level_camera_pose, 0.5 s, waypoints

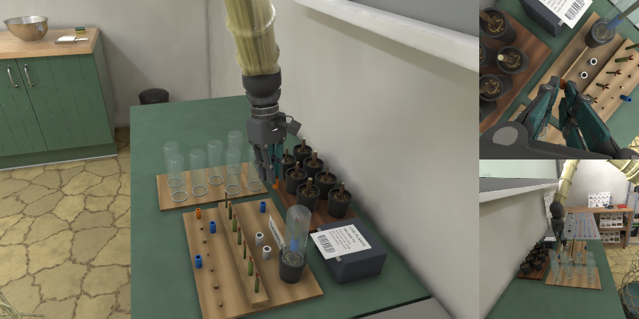R 80 474 658, 13 98 -17, -79 0 -61, 12. Base. Camera 644, 1 55 83, 100 -1 0
R520618414513598483421500439012 B500500500

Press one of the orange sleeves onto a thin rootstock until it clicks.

R554613437520598494470500405000
